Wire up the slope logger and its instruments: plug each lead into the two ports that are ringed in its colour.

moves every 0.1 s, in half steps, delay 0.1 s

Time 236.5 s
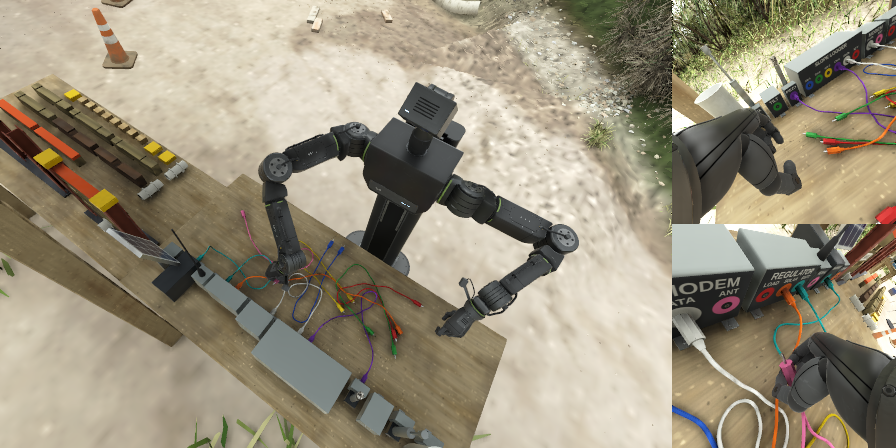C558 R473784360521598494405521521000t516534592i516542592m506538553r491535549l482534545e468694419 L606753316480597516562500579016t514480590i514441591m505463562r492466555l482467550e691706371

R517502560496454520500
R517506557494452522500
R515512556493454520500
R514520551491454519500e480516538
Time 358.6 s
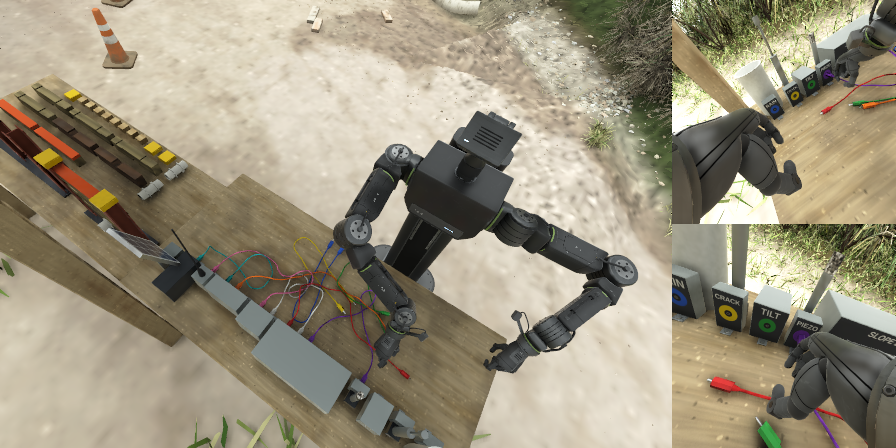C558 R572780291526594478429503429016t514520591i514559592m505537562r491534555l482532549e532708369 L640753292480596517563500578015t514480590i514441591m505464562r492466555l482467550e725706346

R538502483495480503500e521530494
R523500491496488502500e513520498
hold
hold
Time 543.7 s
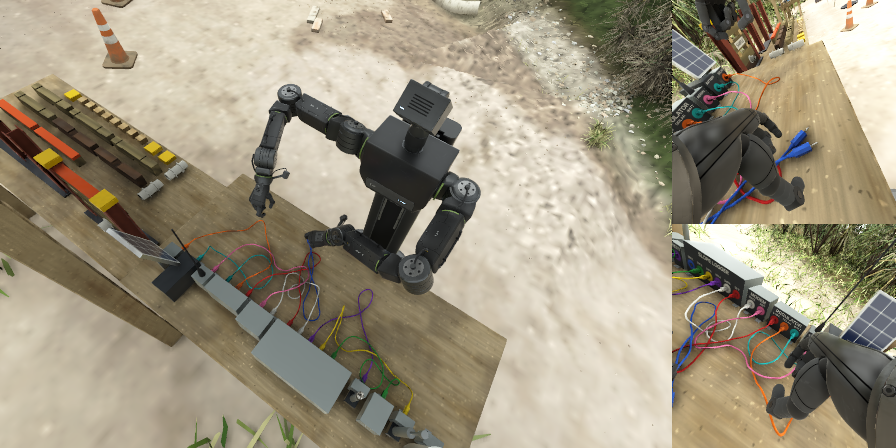C558 R458753414523597488452500412015t514520590i514559592m506537562r492534555l482533550e474705514 L507782403506597525599497486040t512497597i513425598m506463562r491466555l481466549e577711340

hold
hold
hold
L506506521500504500500
L510516540500508500500
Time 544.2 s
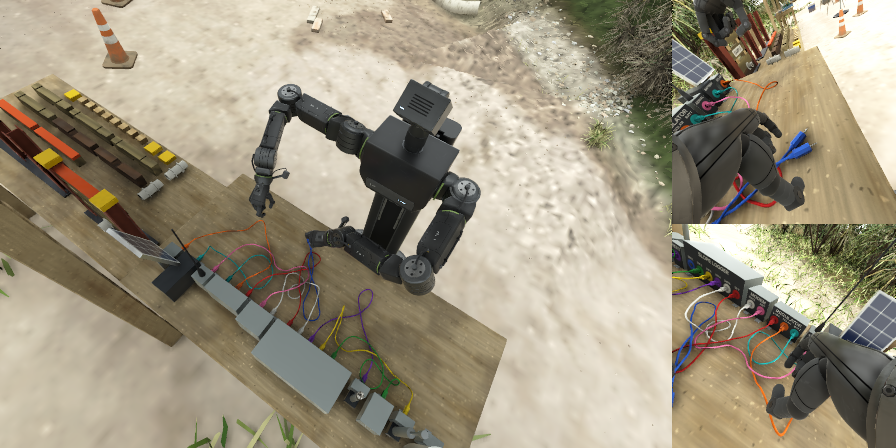C558 R458753414523597488452500412015t514520590i514559592m506537562r492534555l482533550e474705514 L507782403505597525598500483040t512497597i513425598m506463562r491466555l481466549e578711340

L512528553
L514538551
L514542539
L510542525
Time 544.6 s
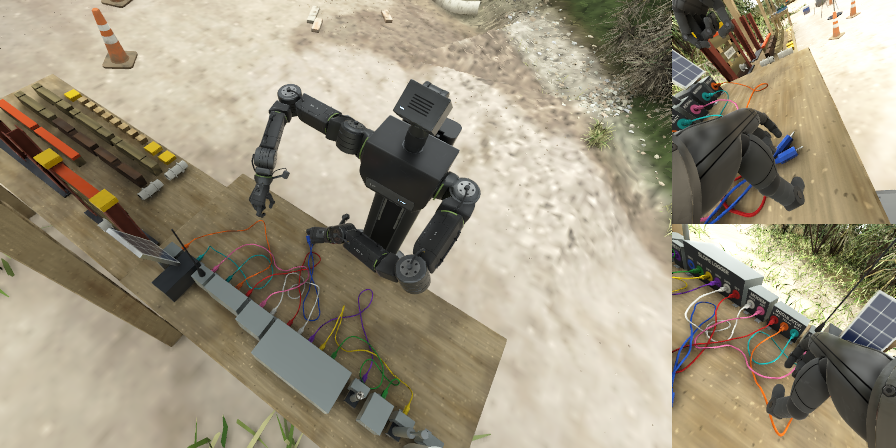C558 R458753414523597488452500412015t514520590i514559592m506537562r492534555l482533550e474705514 L508786410506597525598499479040t512497597i513425598m506463562r491466555l481466549e576718343

L507538514
L505532507
L503526503
L501520498
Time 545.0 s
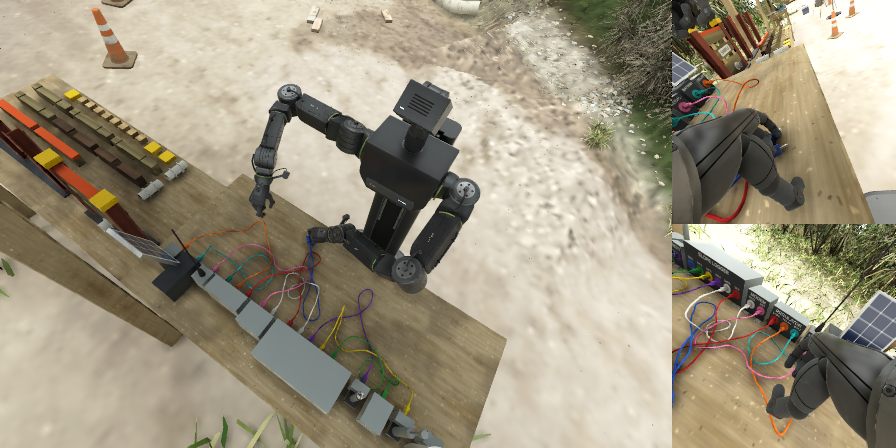C558 R458753414523597488452500412015t514520590i514559592m506537562r492534555l482533550e474705514 L509792413506597525598499479040t512497597i513425598m506463562r491466555l481466549e576723344

L497512492
L491506486e494490500
L486500483e492484501
L482500481e489482501
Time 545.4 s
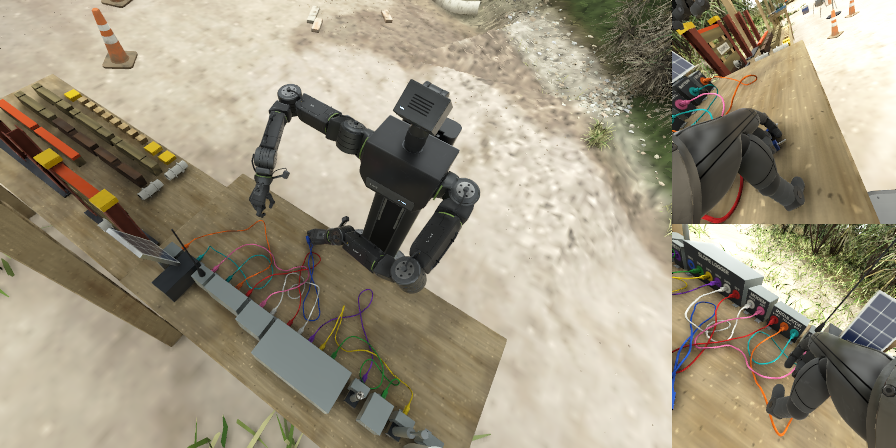C558 R458753414523597488452500412015t514520590i514559592m506537562r492534555l482533550e474705514 L508795412506597525598500479040t512497597i513425598m506463562r491466555l481466549e575723345

L478500486e485484505
L475498492e481486510
L473498498e477488514
L473498500e477488514
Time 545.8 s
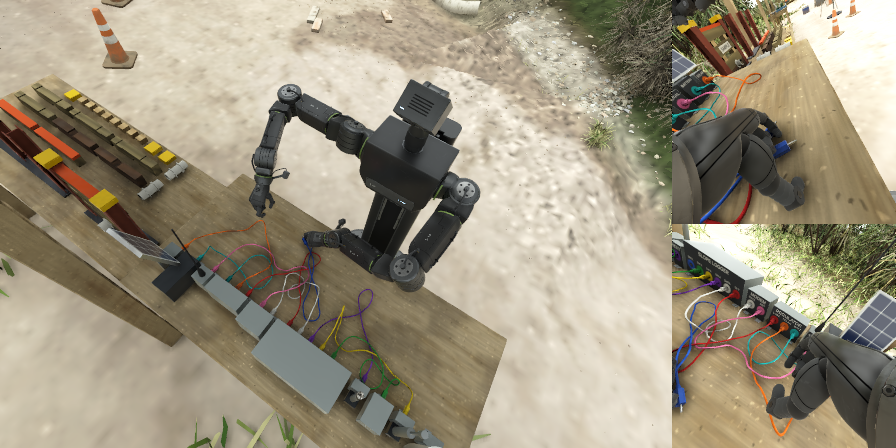C558 R458753414523597488452500412015t514520590i514559592m506537562r492534555l482533550e474705514 L504795409506597525598499479040t512497597i513425598m506463562r491466555l481466549e573720346

L480500496e482490511
L487498491e490490505
L499498486e500492497
L507498485e507494492
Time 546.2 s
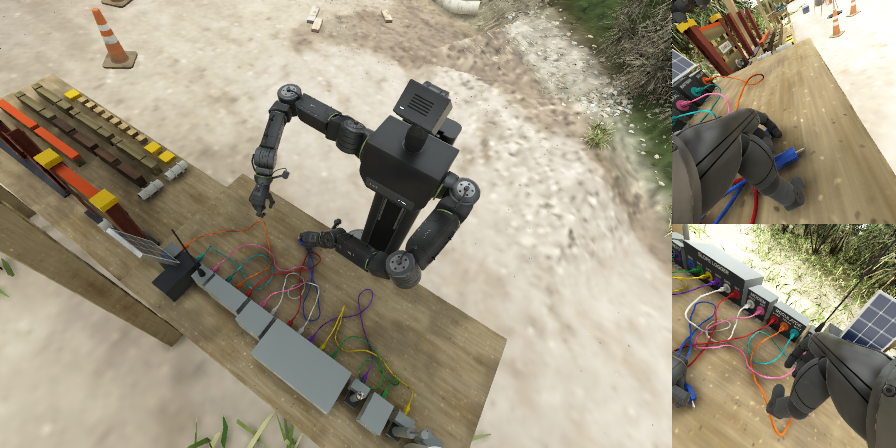C558 R458753414523597488452500412015t514520590i514559592m506537562r492534555l482533550e474705514 L501795409506597525598499479040t512497597i513425598m506463562r491466555l481466549e571719347

L509500489e507496492
Le503498497
L504500498
hold
